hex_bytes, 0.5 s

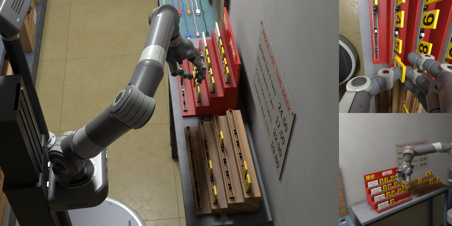R 48 1278 1370, 32 95 2, 94 -32 7, 1, tips 0 -1 170, 30 31 178, 0 24 180, -30 30 178. Camera 1448, -2 73 68, 100 2 0

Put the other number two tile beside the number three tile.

C435E299E800800800FF8800800800800800800800800800800800800
